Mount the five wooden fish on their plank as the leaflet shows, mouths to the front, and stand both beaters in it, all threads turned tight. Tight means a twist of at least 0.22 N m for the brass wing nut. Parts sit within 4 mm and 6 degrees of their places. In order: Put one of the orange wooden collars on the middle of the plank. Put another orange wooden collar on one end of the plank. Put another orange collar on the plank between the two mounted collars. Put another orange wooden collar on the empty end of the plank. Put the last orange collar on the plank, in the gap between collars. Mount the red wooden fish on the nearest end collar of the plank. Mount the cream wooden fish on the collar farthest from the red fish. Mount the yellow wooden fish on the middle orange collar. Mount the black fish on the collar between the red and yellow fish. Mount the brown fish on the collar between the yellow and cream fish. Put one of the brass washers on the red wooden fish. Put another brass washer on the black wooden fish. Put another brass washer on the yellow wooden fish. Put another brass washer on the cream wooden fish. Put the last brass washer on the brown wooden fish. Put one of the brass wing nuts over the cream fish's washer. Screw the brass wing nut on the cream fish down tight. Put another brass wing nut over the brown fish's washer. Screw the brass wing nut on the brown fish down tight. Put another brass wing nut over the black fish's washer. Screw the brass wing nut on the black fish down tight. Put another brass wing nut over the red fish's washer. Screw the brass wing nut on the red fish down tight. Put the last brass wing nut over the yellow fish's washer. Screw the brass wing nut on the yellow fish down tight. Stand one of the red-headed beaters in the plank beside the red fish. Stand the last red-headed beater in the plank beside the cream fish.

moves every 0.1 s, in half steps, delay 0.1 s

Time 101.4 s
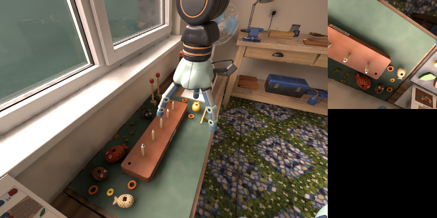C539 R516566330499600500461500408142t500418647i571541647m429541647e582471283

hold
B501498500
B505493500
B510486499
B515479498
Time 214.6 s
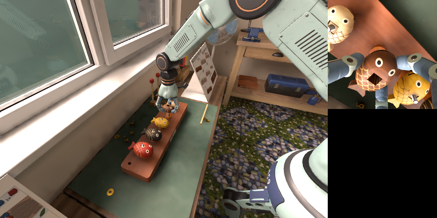C539 R504621398502600501482501402044t500465647i524513646m475513646e550503351

R500534500t500511497i496494499m504494498
R500520500t500504499i499498499m501498499
R500508500t500499500i501500500m499500500
Rt500497500i503501500m497501500
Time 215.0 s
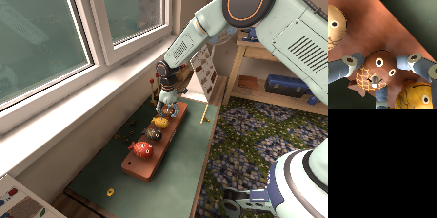C539 R504627398502600501482502402045t500465647i524514646m475514646e549506352

Rt500495500i504502500m495502500
R500500500t500494500i508505500m491505500
Rt500497500i507504500m493505500
Rt500501500m496503501
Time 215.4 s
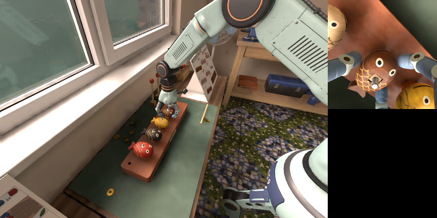C539 R504627398502600501482502402058t500459647i530517646m469517646e549506352

Rt500503500
hold
Rm501500500
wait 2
R498476499
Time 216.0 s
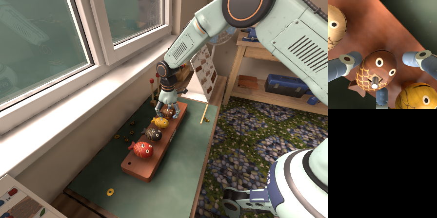C539 R504627398502600501482502402061t500461647i533519646m467519647e549506352

R496454495
R486452481
R476466470
R469480463
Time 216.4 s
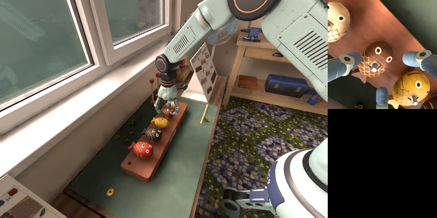C539 R502618395501600502482502402061t500462647i533519646m467519647e550500348

R469494463
R481500478
R494500494
hold
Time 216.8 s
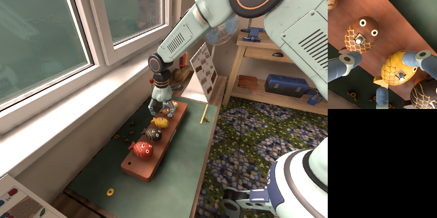C539 R497617389502600501482502402061t500462647i533519646m467519647e548500346

hold
Rt500498500i502501501m498501500
Rt500487503i511507504m489506503
Rt500474504i524514504m475514503
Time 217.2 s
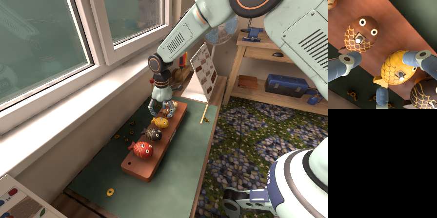C539 R497617389502600501482502402067t500458648i536520647m465520648e548500346

Rt500463500i532519500m468518500
Rt500468497i528516497m472517497
Rt500481496m483510496
hold
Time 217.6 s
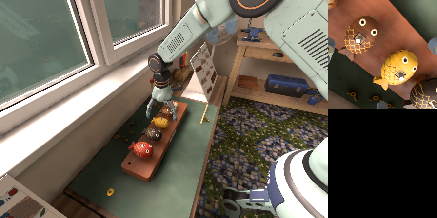C539 R497617389502600501482502402142t500420647i569540648m432539648e548500346

Rt500498499
hold
Rt500503500i497499500m503498500
R499494497t500513500i490494500m510494500
